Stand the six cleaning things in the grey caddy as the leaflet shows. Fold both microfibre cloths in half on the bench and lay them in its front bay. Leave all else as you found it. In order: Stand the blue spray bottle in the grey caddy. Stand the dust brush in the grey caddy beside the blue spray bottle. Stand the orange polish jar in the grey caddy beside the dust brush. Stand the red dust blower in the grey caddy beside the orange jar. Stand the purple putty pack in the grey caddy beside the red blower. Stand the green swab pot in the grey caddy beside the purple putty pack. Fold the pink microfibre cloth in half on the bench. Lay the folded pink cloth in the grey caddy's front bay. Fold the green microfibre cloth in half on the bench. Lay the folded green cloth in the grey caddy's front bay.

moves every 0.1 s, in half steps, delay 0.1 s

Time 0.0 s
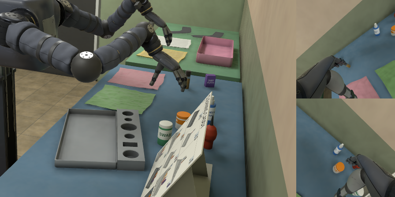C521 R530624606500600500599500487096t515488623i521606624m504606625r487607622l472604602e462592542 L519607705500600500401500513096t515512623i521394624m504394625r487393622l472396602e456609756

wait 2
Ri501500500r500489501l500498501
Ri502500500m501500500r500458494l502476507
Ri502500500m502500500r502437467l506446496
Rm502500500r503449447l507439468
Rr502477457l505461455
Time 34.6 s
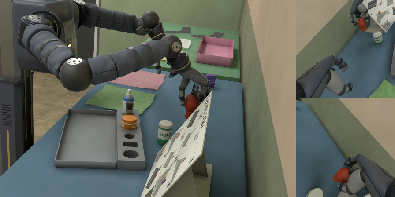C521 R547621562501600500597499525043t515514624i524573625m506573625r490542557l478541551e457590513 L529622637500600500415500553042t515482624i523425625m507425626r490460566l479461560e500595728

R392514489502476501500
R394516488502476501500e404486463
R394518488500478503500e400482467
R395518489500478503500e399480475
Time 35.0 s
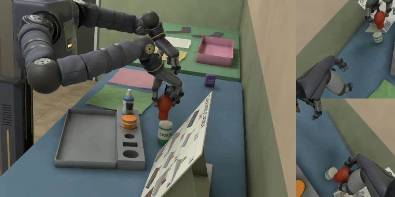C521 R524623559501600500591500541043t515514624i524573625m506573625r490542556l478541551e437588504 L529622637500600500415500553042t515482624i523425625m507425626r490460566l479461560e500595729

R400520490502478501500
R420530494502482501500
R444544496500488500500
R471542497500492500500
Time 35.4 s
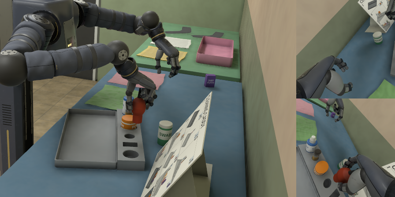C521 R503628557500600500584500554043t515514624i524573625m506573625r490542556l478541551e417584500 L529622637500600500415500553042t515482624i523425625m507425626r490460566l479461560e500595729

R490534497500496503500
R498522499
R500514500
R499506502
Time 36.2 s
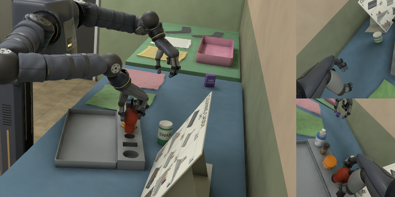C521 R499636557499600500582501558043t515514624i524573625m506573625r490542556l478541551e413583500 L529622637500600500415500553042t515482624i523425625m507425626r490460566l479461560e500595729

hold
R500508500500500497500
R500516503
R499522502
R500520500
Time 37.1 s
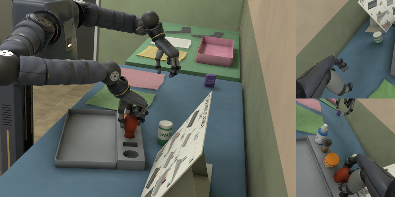C521 R499643557501600500582500558043t515514624i524573625m506573625r490542556l478541551e413584500 L529622637500600500415500553042t515482624i523425625m507425626r490460566l479461560e500595728

R500512500
hold
hold
hold
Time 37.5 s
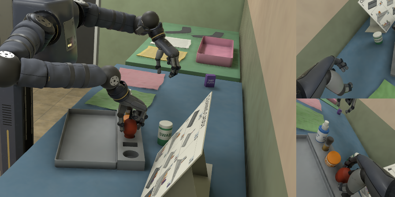C521 R499646557501600500582500558043t515514624i524573625m506573625r490542556l478541551e414585500 L529622637500600500415500553042t515482624i523425625m507425626r490460566l479461560e500595729

Rt500506499i500497499m500497499
Rt501500500i500499500m500499500
Rt500498500i500502500m500502500
R500500500t500498500i500503500m500503500
Rt500497500i500504500m500504500
Rt500493500i500509500m500510500r500499502l500499501
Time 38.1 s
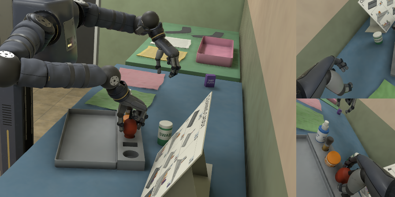C521 R499646557501600500582500558047t515512624i524575625m506575625r490542556l478541551e414585500 L529622637500600500415500553042t515482624i523425625m507425626r490460566l479461560e500595729

Rt500494500i500511500m500511500r501497503l501497503
Rt500497500r500499506l501498505
Rr500499504
Rr500500503
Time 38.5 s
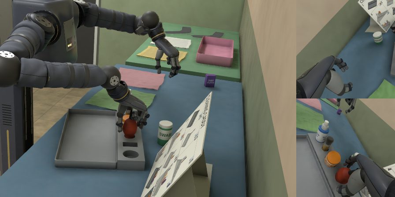C521 R499646557501600500582500558064t515506624i524585625m506586625r490540559l479539554e414585500 L529622637500600500415500553042t515482624i523425625m507425626r490460566l479461560e500595729

R500490500r500500502l500501503
R500476500r500500502
R500452500r500500502l500500502
R499424502r500500502l500500501
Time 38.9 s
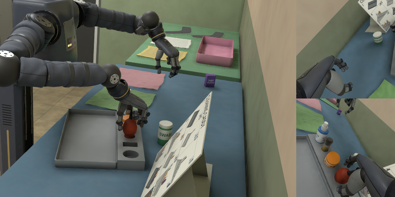C521 R499644557501600500582500557065t515507624i524587625m506587625r490540563l478540558e413585500 L529622637500600500415500553042t515482624i523425625m507425626r490460566l479461560e500595729

R502408501500504500500r500500502
R508408499500510500500l501500501
R518426500500518500500t500498500i500503500m500503500
R528452497502528501500
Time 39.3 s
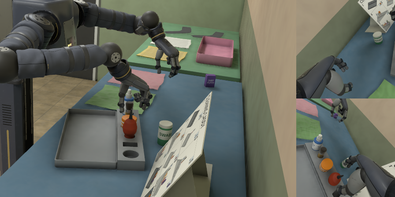C521 R500626557501600500584499555065t515507624i524587625m506587625r490540565l478540559e413582500 L529622637500600500415500553042t515482624i523425625m507425626r490460566l479461560e500595729

R534472497502534501500m500502500
R534484497500536500500
R531488497499534502500e537502502
R527490499499528502500
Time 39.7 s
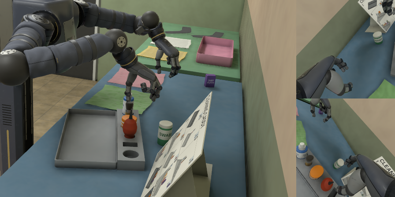C521 R507618556500600500594500534069t515505624i524589625m506589625r490540566l479539559e420584500 L529622637500600500415500553042t515482624i523425625m507425626r490460566l479461560e500595729

R518492500500518500500
R508498499500508500500
R501500498
hold
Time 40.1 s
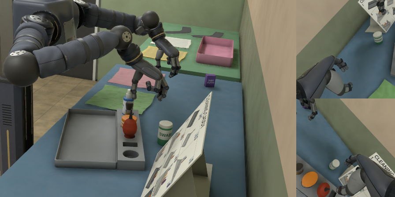C521 R511617556500600500598500520069t515505624i524589625m506589625r490540566l479539559e425584501 L529622637500600500415500553042t515482624i523425625m507425626r490460566l479461560e500595728

hold
B500500503
B498500511
B495500523
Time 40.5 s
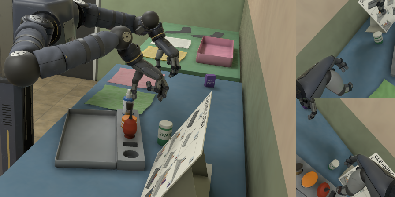C521 R511617556500600500598500520069t515505624i524589625m506589625r490540566l479539559e426584501 L529622638500600500415500553042t515482624i523425625m507425626r490460566l479461560e500595729

B492500536
R499498504 L498498506 B490500547
B488499556
R500500503 B487499564
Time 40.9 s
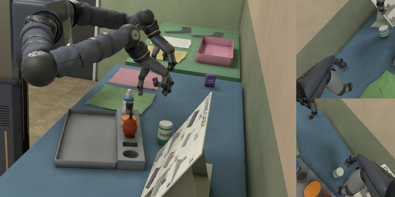C521 R516617570500600500595500531069t515505624i524589625m506589625r490540566l479539559e436584504 L525622653500600500410500543042t515482624i523425625m507425626r490460566l479461560e488595738

B486499570
L499500502 B485499574
B483499577
R499498502 L499500502500498500500 B483499578
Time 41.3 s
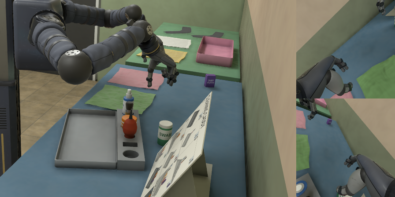C521 R523617596500600500586500551069t515505624i524589625m506589625r490540566l479539559e458584514 L513622680500600500403500523042t515482624i523425625m507425626r490460566l479461560e460595754

B484499577
B485499574
L501500498 B486499569
B487499561
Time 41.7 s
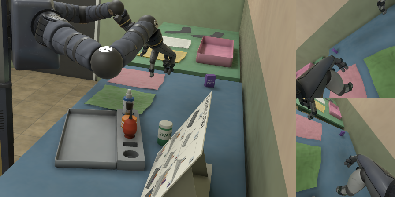C521 R523617625500600500572500569069t515505624i524589625m506589625r490540566l479539559e478584531 L494622704500600500400500499042t515482624i523425625m507425626r490460566l479461560e425595764

B489499552
R500500497 B491499542
L503500497 B493500532
B496500520
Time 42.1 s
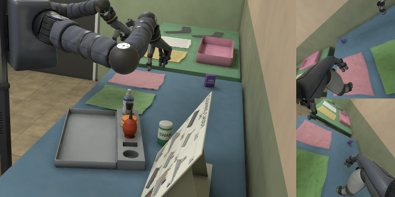C521 R519617643500600500561500579069t515505624i524589625m506589625r490540566l479539559e490584545 L479622717500600500401500484042t515482624i523425625m507425626r490460566l479461560e400595767

B499500509
R503500497 L501500498500502500500 B509500512
B524500527
R503504505 L503502505499500502500 B539501545
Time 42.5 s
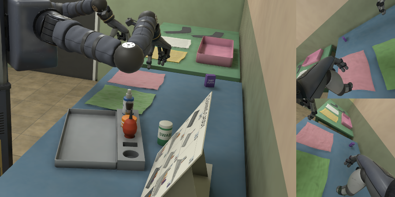C521 R519616649500600500558500582069t515505624i524589625m506589625r490540566l479539559e494584550 L477621721501600501402501481042t515482624i523425625m507425626r490460566l479461560e394595767

R507506514 B548502557
L504506511 B551503561
B547502555
B536501541
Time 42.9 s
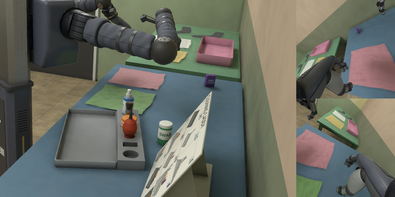C521 R532618687500600500543501590069t515505624i524589625m506589625r490540566l479539559e521584580 L478622750500600500407499464042t515482624i523425625m507425626r490460566l479461560e388595780

B520501523
hold
R496496489 L498494490
hold
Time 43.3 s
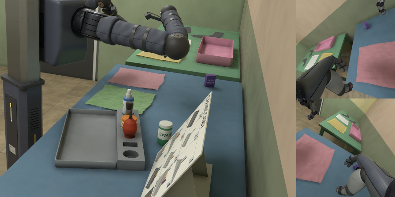C521 R534617700500600499538501593069t515505624i524589625m506589625r490540566l479539559e533584599 L476622760500600499409500459042t515482624i523425625m507425626r490460566l479461560e384595786

hold
hold
hold
hold
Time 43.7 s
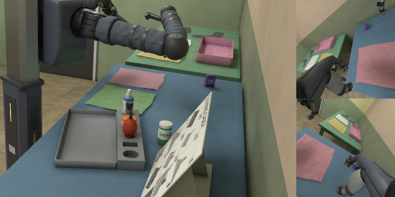C521 R534617699500600500538500592069t515505624i524589625m506589625r490540566l479539559e533584597 L477622760500600500409500459042t515482624i523425625m507425626r490460566l479461560e385595786

hold
R513502506500506500500
R530506517500514500500
R550512528500524500500
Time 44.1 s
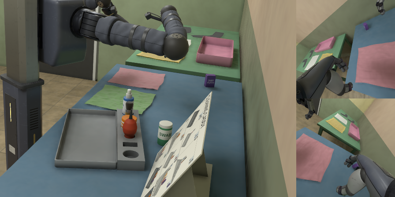C521 R536617699500600500541500591069t515505624i524589625m506589625r490540566l479539559e533584598 L476621759500600500409500459042t515482624i523425625m507425626r490460566l479461560e385595786

R565514535500532500500
R574514540500536500500
R576516539501536498500
R576516539501536498500
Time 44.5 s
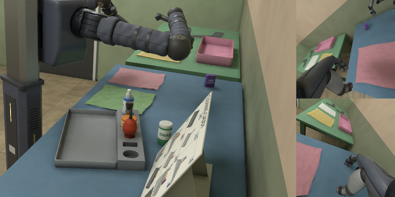C521 R550620707499600500561501579069t515505624i524589625m506589625r490540566l479539559e536587607 L477622759500600500409500459042t515482624i523425625m507425626r490460566l479461560e385595786

R576514539501538498500
R575514541498538499500
R575516541498538499500e510502567
R577516542501538498500
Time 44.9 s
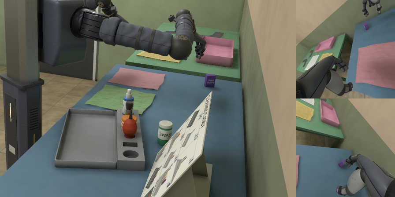C521 R567624716499600499581501559069t515505624i524589625m506589625r490540566l479539559e539590620 L477622759500600500409500459042t515482624i523425625m507425626r490460566l479461560e385595786

R578512541501536498500
R576514539500536497500
R575516538500536497500
R563528534501532498500
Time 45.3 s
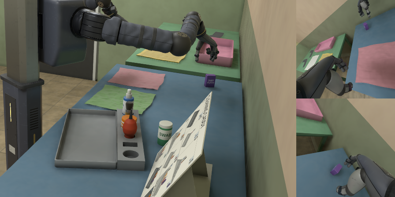C521 R583627724499600500594501535069t515505624i524589625m506589625r490540566l479539559e539591636 L477621759500600500409500459042t515482624i523425625m507425626r490460566l479461560e385595786

R548540526501524498500
R529540516500514497500
R511534506
R502522501
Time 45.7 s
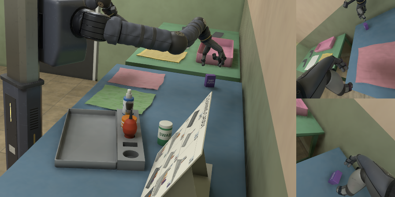C521 R592635729500600499598500521069t515505624i524589625m506589625r490540566l479539559e537593649 L477622759500600500409500459042t515482624i523425625m507425626r490460566l479461560e385595786

R500512500
R500506500
R500506500
hold
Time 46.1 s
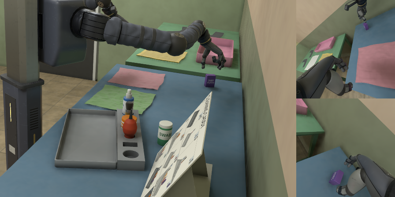C521 R592638729500600500598500521069t515505624i524589625m506589625r490540566l479539559e537595649 L477622759500600500409500459042t515482624i523425625m507425626r490460566l479461560e385595786

hold
hold
R501512498
R503530497502502501500
R501546496
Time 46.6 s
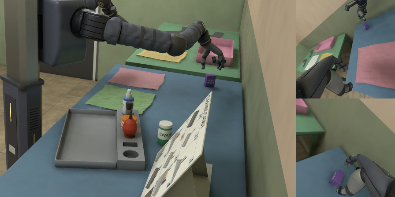C521 R593639729500600500598500521069t515505624i524589625m506589625r490540566l479539559e537595649 L476622759500600500409500459042t515482624i523425625m507425626r490460566l479461560e385595786

R501552498t500504500i500495500m500496500e497514500
R501544498t500512500i500487500m500488500
R500526500t500512500i500487500m500488500
R498512499t500511500i500489500m500488500
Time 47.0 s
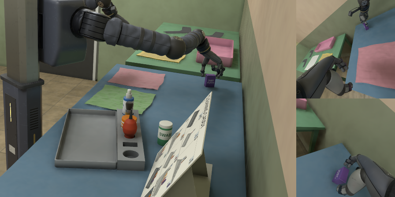C521 R593649728500600500598500520060t515509624i524584625m506585625r490540566l479539559e536598649 L477622759500600500409500459042t515482624i523425625m507425626r490460566l479461560e385595786

Rt500503500i500495500m500495500
Rt500498500i500502500m500499500
Rt500502499i499499500m500499499
Rt500508499i499497500m500497499r500501498l500500498
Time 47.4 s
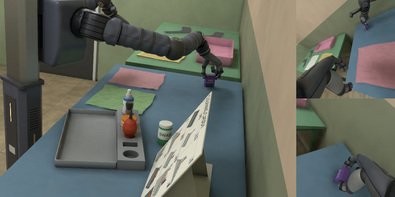C521 R593651728500600500598500520045t515516625i524576625m506576626r490540566l479539559e536599649 L477622759500600500409500459042t515482624i523425625m507425626r490460566l479461560e385595786

Rt500511498i499494499m500494498r500500497
R500498500l501500497
R500486500t501511499i500493499m500492499r500500497
R500470500r500500497l501500498
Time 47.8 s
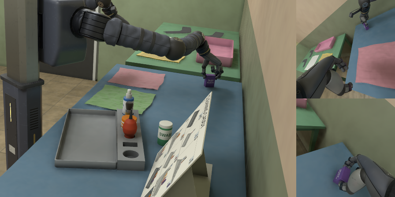C521 R593651728500600500598500520042t515518624i523575625m507575625r490540563l479540557e536599649 L477622759500600500409500459042t515482624i523425625m507425626r490460566l479461560e385595786

R498446496500498500500m499493499r500500497l500500498
R495426488498496499500m499494498r500500497l500500498
R490416474500490500500
R485418459500486500500r500501497l500501498
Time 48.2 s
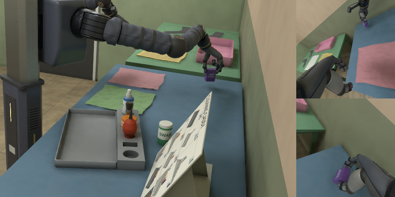C521 R592640727500600500598500521042t515517624i524574625m506574625r490540560l479540554e537595647 L477622759500600500409500459042t515482624i523425625m507425626r490460566l479461560e385595786

R480426445500480500500
R475436436500476500500e507472415
R475446433500474500500i499495499m500495499r499501499l500501498
R475458436499476502500
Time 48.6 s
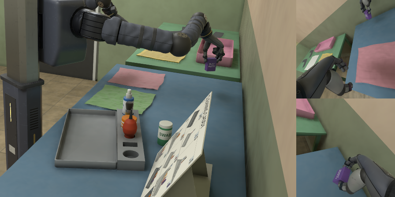C521 R588625716501600500594499535042t515517624i524574625m506574625r490541557l479541553e540590632 L477622759500600500409500459042t515482624i523425625m507425626r490460566l479461560e385595786

R481474451499482502500
R488486467500488503500r500501499
R494494485
R498498496500498500500
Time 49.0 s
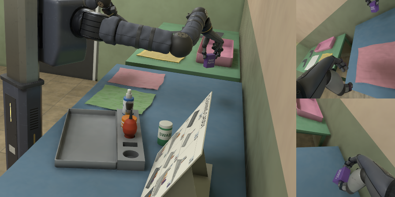C521 R584618705500600500588500547042t515517624i523574625m506574625r490542557l478541551e539587618 L477622759500600500409500459042t515482624i523425625m507425626r490460566l479461560e385595786

hold
hold
R500500500 B499500499
B494500493
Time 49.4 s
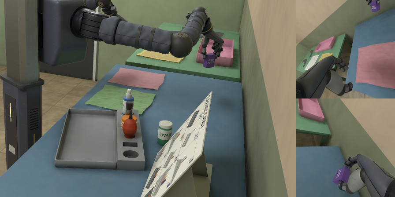C521 R584618705500600500588500548042t515517624i523574625m506574625r490542556l478541551e539587617 L477622759500600500409500459042t515482624i523425625m507425626r490460566l479461560e385595786

B484500483
B472501472
R496494489 B461501466
R495494491 L496494492 B452501457
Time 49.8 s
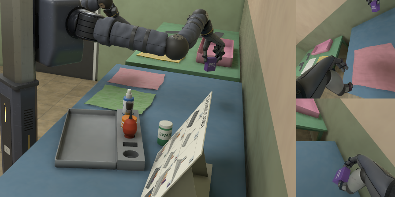C521 R583619689500600500591500542042t515517624i523574625m506574625r490542556l478541551e531587604 L480622750500600499406499465042t515482624i523425625m507425626r490460566l479461560e389595782

B445502447
R497496497 B439502438
L498500496 B436503434
B434503430
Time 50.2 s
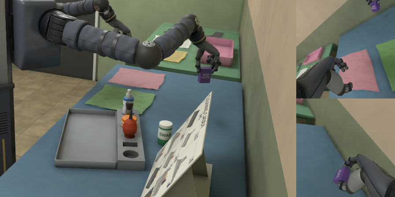C521 R569618641500600500597500526042t515517624i523574625m506574625r490542556l478541551e504587567 L477622720500600500402500482042t515482624i523425625m507425626r490460566l479461560e394595767

B435503430
R497498503 B438503433
B444502437
B451502445
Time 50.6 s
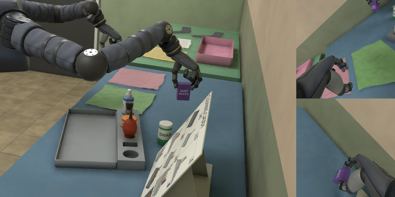C521 R541618587500600500600500505042t515517624i523574625m506574625r490542556l478541551e462587528 L468621683500600500400500503042t515482624i523425625m507425626r490460566l479461560e397595747

B459501454
B469500465
R503500505t500512498r500501500 L503502505 B480500478
R506502508 L505502507 B491500489
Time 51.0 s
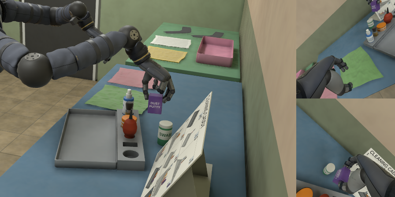C521 R516618555501600500600499491042t515517624i523574625m506574625r490542556l478541551e430587508 L457621660500600500401500517042t515482624i523425625m507425626r490460566l479461560e397595734

R506504508 L505502507
hold
R502500501
hold
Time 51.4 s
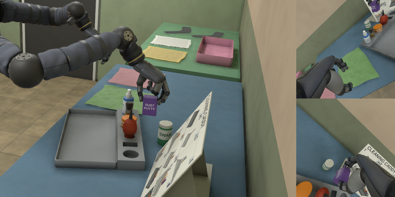C521 R514618553500600500599500490042t515517624i523574625m506574625r490543556l478541551e427587507 L457622659500600500402500518042t515482624i523425625m507425626r490460566l479461560e396595733

hold
hold
hold
hold
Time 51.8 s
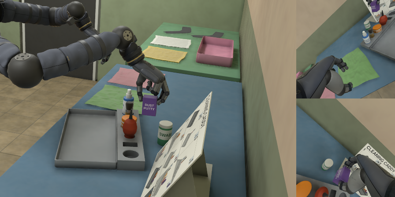C521 R514618552500600500599500489042t515517624i523574625m506574625r490543556l478541551e426587507 L456621658500600500402500519042t515482624i523425625m507425626r490460566l479461560e396595733

hold
R488506493500496500500
R476518483500490500500
R455534466500484500500
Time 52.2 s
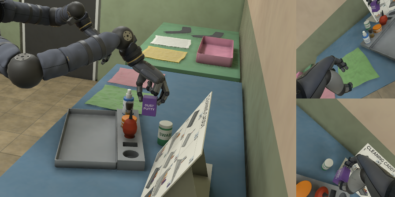C521 R513619552500600500600500490042t515517624i523574625m506574625r490543556l478541551e426587506 L457621659500600500402500519042t515482624i523425625m507425626r490460566l479461560e396595733

R443546456500478500500
R448556460502480501500
R462560471502486501500
R481552485500492500500
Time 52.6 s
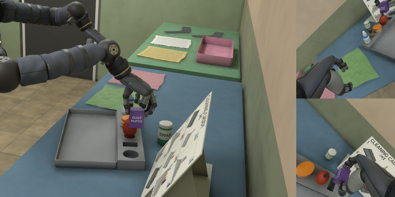C521 R503628544500600500600500504042t515517624i523574625m506574625r490543556l478541551e413588496 L456621658500600500402500519042t515482624i523425625m507425626r490460566l479461560e396595733

R494536495
R498522499
R498514499
hold
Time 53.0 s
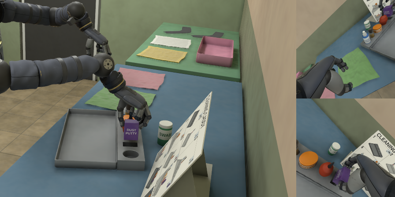C521 R500637542500600500600500508042t515517624i523574625m506574625r490543556l478541551e409588494 L457622659500600500402500519042t515482624i523425625m507425626r490460566l479461560e396595733

R500502500
hold
hold
hold
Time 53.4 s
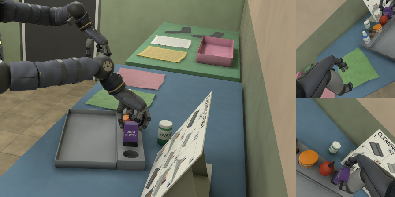C521 R500638542500600500600500508042t515517624i523574625m506574625r490543556l478541551e409589494 L457621659500600500402500519042t515482624i523425625m507425626r490460566l479461560e396595733

R498502496509498495500
R496506492522498489500
R494510485527500486500
R493510484526502487500
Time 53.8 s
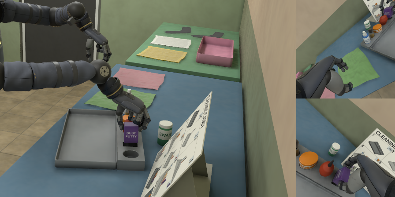C521 R500639541505599510599494508042t515517624i523574625m506574625r490543556l478541551e406588492 L457622659500600500402500519042t515482624i523425625m507425626r490460566l479461560e396595733

R495510488516502493500
R498510496
R499508502501500498500
R499504502
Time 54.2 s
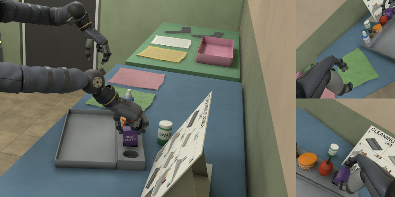C521 R499641539510598520599489506042t515517624i523574625m506574625r490543556l478541551e401586489 L457621658500600500402500519042t515482624i523425625m507425626r490460566l479461560e396595733

R495502496
R494500492
R495502496
hold
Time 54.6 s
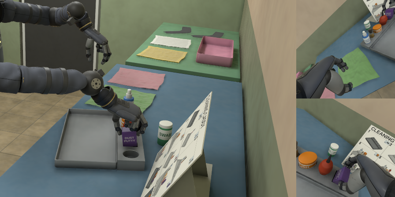C521 R499642538511597520599488506042t515517624i523574625m506574625r490543556l478541551e400586489 L457621658500600500402500519042t515482624i523425625m507425626r490460566l479461560e396595733

R500504503497500503500
R502506504493500505500
R504510511485498506500
R507512516478498511500
